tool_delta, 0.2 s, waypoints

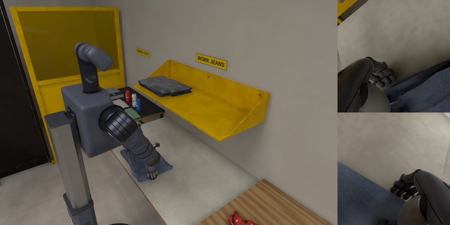R -107 1057 1140, -9 95 29, 54 29 -79, 52, tips 15 14 124, 21 81 125, 4 80 125, -12 81 121, -27 83 109. L -299 1055 1441, 25 94 -21, 54 -32 -78, 52, tips 15 -13 124, 21 -80 125, 4 -80 125, -12 -81 122, -28 -83 110. Base. Camera 1832, 0 45 89, 100 -1 0

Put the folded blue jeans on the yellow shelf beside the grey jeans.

R499497501503500500486t500509500i500490500m500495500r500490500l500491500 L500503501497499500488t500494500i500505500m500504500r500507500l500506500 B500500500
